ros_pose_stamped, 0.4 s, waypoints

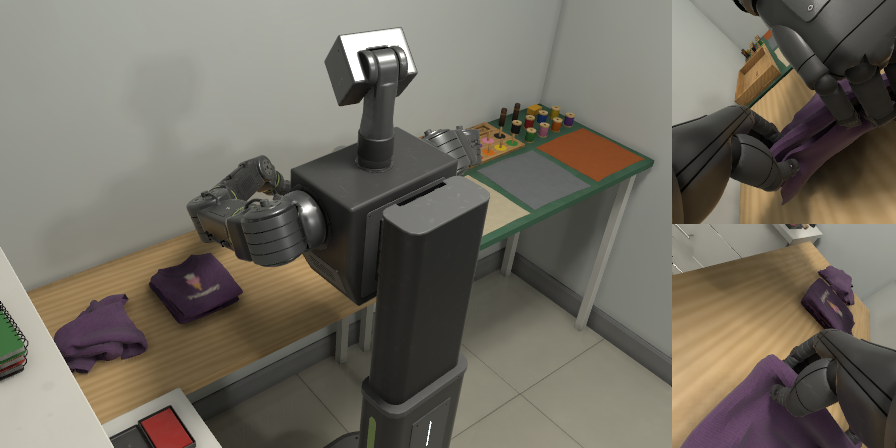R 397 -169 73, -1 -9 -100, 0 100 -9, 4, tips 13 34 102, 18 51 105, 4 51 105, -10 47 102, -24 47 92. L 509 -174 74, 0 -9 -100, -1 100 -9, 3, tips 15 -35 102, 17 -52 105, 3 -50 105, -11 -45 103, -24 -46 92. Base. Camera -724 780 1181, 60 -54 -59, -65 -76 3
right_pose: {position: {x: 0.3968, y: -0.1693, z: 0.0734}, orientation: {x: 0.001, y: -0.999, z: 0.046, w: 0.003}}
right_gripper: {position: 0.0042}
right_thumb: {thumb_x: 0.0131, thumb_y: 0.0341, thumb_z: 0.1022}
right_index: {index_x: 0.0176, index_y: 0.0508, index_z: 0.1049}
right_middle: {middle_x: 0.0035, middle_y: 0.0510, middle_z: 0.1048}
right_ring: {ring_x: -0.0102, ring_y: 0.0470, ring_z: 0.1024}
right_little: {little_x: -0.0237, little_y: 0.0475, little_z: 0.0919}
left_pose: {position: {x: 0.5088, y: -0.1736, z: 0.0740}, orientation: {x: -0.003, y: 0.999, z: -0.045, w: 0.001}}
left_gripper: {position: 0.0032}
left_thumb: {thumb_x: 0.0149, thumb_y: -0.0348, thumb_z: 0.1023}
left_index: {index_x: 0.0172, index_y: -0.0516, index_z: 0.1055}
left_middle: {middle_x: 0.0034, middle_y: -0.0496, middle_z: 0.1049}
left_ring: {ring_x: -0.0107, ring_y: -0.0452, ring_z: 0.1026}
left_little: {little_x: -0.0236, little_y: -0.0461, little_z: 0.0917}
base: {forward: 0.0000, left: 0.0000, turn_left: 0.000}

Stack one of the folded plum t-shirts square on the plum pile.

right_pose: {position: {x: 0.3967, y: -0.1695, z: 0.0830}, orientation: {x: -0.003, y: -0.999, z: 0.039, w: 0.002}}
right_gripper: {position: 0.0000}
right_thumb: {thumb_x: 0.0150, thumb_y: 0.0471, thumb_z: 0.0970}
right_index: {index_x: 0.0171, index_y: 0.0403, index_z: 0.1010}
right_middle: {middle_x: 0.0037, middle_y: 0.0457, middle_z: 0.1026}
right_ring: {ring_x: -0.0101, ring_y: 0.0459, ring_z: 0.1020}
right_little: {little_x: -0.0235, little_y: 0.0483, little_z: 0.0919}
left_pose: {position: {x: 0.5089, y: -0.1742, z: 0.0836}, orientation: {x: -0.002, y: 0.999, z: -0.038, w: 0.002}}
left_gripper: {position: 0.0000}
left_thumb: {thumb_x: 0.0148, thumb_y: -0.0483, thumb_z: 0.0965}
left_index: {index_x: 0.0171, index_y: -0.0386, index_z: 0.1015}
left_middle: {middle_x: 0.0034, middle_y: -0.0436, middle_z: 0.1029}
left_ring: {ring_x: -0.0107, ring_y: -0.0442, ring_z: 0.1026}
left_little: {little_x: -0.0236, little_y: -0.0460, little_z: 0.0917}
base: {forward: 0.0000, left: 0.0001, turn_left: 0.000}
